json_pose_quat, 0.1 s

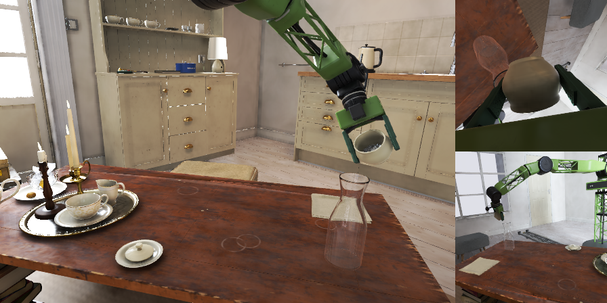R 1082 -363 736, -27 -56 -79, 26 -83 50, 88. Base. Camera 298 -599 944, 68 67 -28, 70 -71 2
{"arm": {"position": [1.082, -0.363, 0.736], "rotation": [0.280, 0.941, 0.087, -0.168], "gripper": 0.088}, "base": [0.000, 0.000, 0.000]}

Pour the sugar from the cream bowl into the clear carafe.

{"arm": {"position": [1.082, -0.363, 0.737], "rotation": [0.284, 0.942, 0.083, -0.158], "gripper": 0.078}}
